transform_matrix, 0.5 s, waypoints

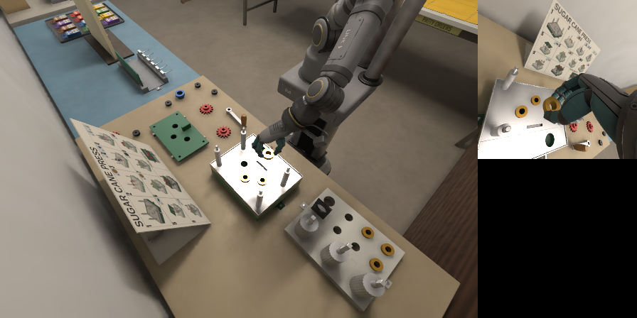R 498 125 206, 1 1 -100, 75 -66 0, 26, tips 12 18 104, 18 57 105, 3 57 105. Base. Camera 805 326 718, -38 -40 -83, -72 70 -1
matrix: 0.657 0.753 0.005 0.498 0.753 -0.657 0.006 0.125 0.008 0.000 -1.000 0.206; gripper: 0.026; thumb: 0.012 0.018 0.104; index: 0.018 0.057 0.105; middle: 0.003 0.057 0.105
base: 0.000 0.000 0.000

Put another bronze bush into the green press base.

matrix: 0.817 0.577 0.001 0.507 0.577 -0.817 -0.001 0.041 0.000 0.001 -1.000 0.110; gripper: 0.012; thumb: 0.014 0.032 0.101; index: 0.017 0.046 0.103; middle: 0.004 0.052 0.104
